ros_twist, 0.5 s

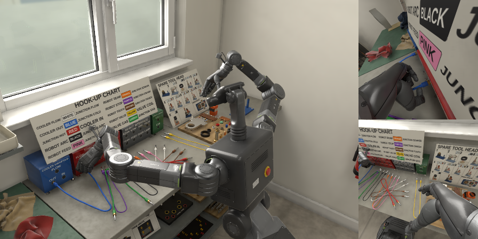R 396 -281 331, -27 55 -79, 94 -3 -34, 96, tips 15 -12 123, 21 106 124, 4 106 125, -13 107 122, -28 104 102. L 683 346 39, 29 1 -96, 3 -100 0, 9, tips 17 -30 106, 18 -64 108, 6 -43 74, -10 -40 66, -21 -39 59. Base. Camera -433 992 974, 56 -68 -47, -77 -64 2

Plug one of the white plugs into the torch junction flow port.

right_twist: {linear: {x: 0.000, y: 0.000, z: 0.000}, angular: {x: 0.00, y: 0.00, z: 0.00}}
right_gripper: {position: 0.096}
right_thumb: {thumb_x: 0.000, thumb_y: 0.000, thumb_z: 0.000}
right_index: {index_x: 0.000, index_y: 0.000, index_z: 0.000}
right_middle: {middle_x: 0.000, middle_y: 0.000, middle_z: 0.000}
right_ring: {ring_x: 0.000, ring_y: 0.000, ring_z: 0.000}
right_little: {little_x: 0.000, little_y: 0.000, little_z: 0.000}
left_twist: {linear: {x: -0.087, y: -0.068, z: 0.127}, angular: {x: 0.00, y: 0.02, z: -0.34}}
left_gripper: {position: 0.009}
left_thumb: {thumb_x: 0.000, thumb_y: 0.000, thumb_z: 0.000}
left_index: {index_x: 0.000, index_y: 0.000, index_z: 0.000}
left_middle: {middle_x: 0.000, middle_y: 0.000, middle_z: 0.000}
left_ring: {ring_x: 0.000, ring_y: 0.000, ring_z: 0.000}
left_little: {little_x: 0.000, little_y: 0.000, little_z: 0.000}
cmd_vel: {linear: {x: 0.000, y: 0.000}, angular: {z: 0.000}}
